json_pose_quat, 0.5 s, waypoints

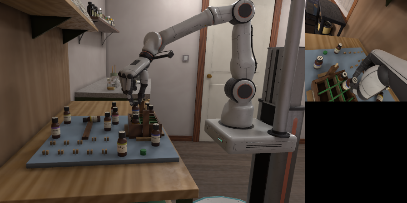R 574 60 166, 1 1 -100, 79 61 1, 8, tips 22 44 176, 23 83 178, 9 64 89, -14 61 80, -31 59 72. Base. Camera 626 1004 365, -13 -97 -21, -99 13 2
{"arm": {"position": [0.574, 0.060, 0.166], "rotation": [0.002, 0.440, 0.898, 0.004], "gripper": 0.008, "thumb": [0.022, 0.044, 0.176], "index": [0.023, 0.083, 0.178], "middle": [0.009, 0.064, 0.089], "ring": [-0.014, 0.061, 0.080], "little": [-0.031, 0.059, 0.072]}, "base": [0.000, 0.000, 0.000]}

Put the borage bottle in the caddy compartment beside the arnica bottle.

{"arm": {"position": [0.575, 0.060, 0.124], "rotation": [-0.001, 0.446, 0.895, 0.002], "gripper": 0.000, "thumb": [0.023, 0.061, 0.171], "index": [0.025, 0.066, 0.172], "ring": [-0.015, 0.060, 0.080], "little": [-0.030, 0.059, 0.073]}}
